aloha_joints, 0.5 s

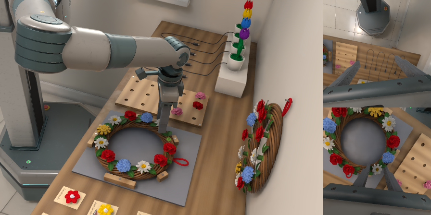R joints -43 108 32 113 -83 74 -147, 483 -494 54, 0 -1 -100, 0 100 -1, 50. L joints 121 16 -86 107 -57 93 -87, 442 -11 312, 0 0 -100, 0 100 0, 128. Torso joints 585. Camera 346 -1194 728, 14 75 -65, 99 -8 12
[2.120, 0.282, -1.494, 1.866, -0.998, 1.627, -1.520, 1.00, -0.745, 1.884, 0.560, 1.980, -1.446, 1.295, -2.559, 0.39, 0.585]

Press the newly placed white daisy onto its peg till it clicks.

[2.121, 0.282, -1.493, 1.867, -0.998, 1.626, -1.519, 1.00, -0.697, 1.884, 0.568, 1.977, -1.414, 1.343, -2.569, 0.39, 0.585]
